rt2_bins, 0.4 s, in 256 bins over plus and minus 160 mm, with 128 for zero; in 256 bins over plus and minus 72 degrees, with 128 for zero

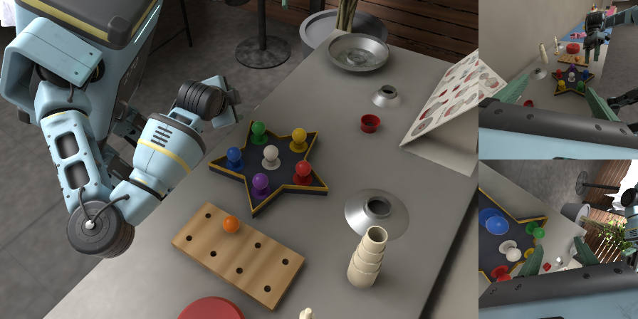R 394 -90 195, 13 73 -67, -37 67 64, 60. L 541 197 329, 8 -93 -35, -95 4 -32, 110. Base. Camera 603 -795 838, -19 62 -76, 98 20 -8

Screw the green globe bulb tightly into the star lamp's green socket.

1 128 128 128 128 128 128 116 128 128 128 128 128 128 0 128 128 128
